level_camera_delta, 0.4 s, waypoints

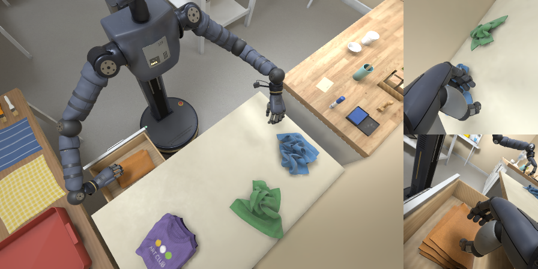R -458 1053 215, 8 94 32, 69 -28 66, 44, tips 15 19 124, 21 77 125, 4 79 125, -12 77 121, -27 80 109. L 379 915 480, 2 99 -17, -13 17 98, 32, tips 15 -23 124, 21 -70 126, 4 -70 125, -13 -71 122, -28 -73 109. Base. Camera 1839, 2 92 38, 100 -2 0

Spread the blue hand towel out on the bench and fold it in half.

R528412513496515496499t500498500i500499501m500498501r500499500l500499500 L525511484502471500499t500500500i500500500m500500500r500500500l500500500 B500500500
